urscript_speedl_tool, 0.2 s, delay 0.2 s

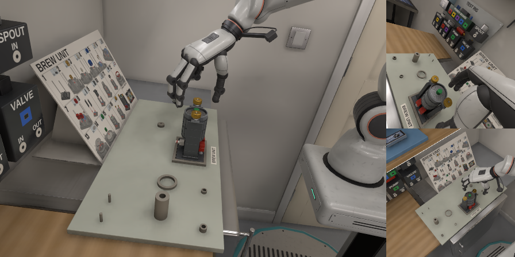R 55 315 711, -4 100 -2, -89 -4 -46, 104, tips 22 6 176, 33 131 178, 9 131 178, -14 57 94, -30 56 85. Base. Camera 1342, 6 51 86, 99 -12 0

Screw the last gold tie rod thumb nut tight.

speedl(in_tool([0.000, 0.000, 0.000, 0.00, 0.00, 0.00]), a=5)
rq_move(123)
set_thumb([0.000, 0.024, 0.000])
set_index([0.000, -0.036, 0.000])
set_middle([0.000, -0.039, 0.000])
set_ring([0.000, 0.000, 0.000])
set_little([0.000, 0.000, 0.000])
set_base([0.000, 0.000, 0.00])
